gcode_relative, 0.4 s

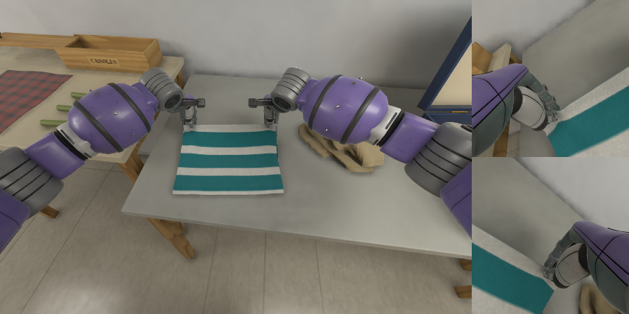R 652 -104 74, 1 0 -100, 100 0 1, 0, tips 15 43 122, 18 58 125, 4 56 124, -13 53 122. L 652 145 73, 1 0 -100, -100 0 -1, 0, tips 15 -43 123, 22 -55 126, 4 -53 124, -13 -48 122. Base. Head 0 52. Camera 172 0 511, 61 0 -79, 0 -100 0

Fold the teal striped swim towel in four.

T1 G91 G1 X24.2 Y0.8 Z-25.7 A0.0 B0.3 C-0.4 S0.0
T2 G91 G1 X25.0 Y-0.6 Z-25.2 A0.0 B0.6 C0.0 S0.0
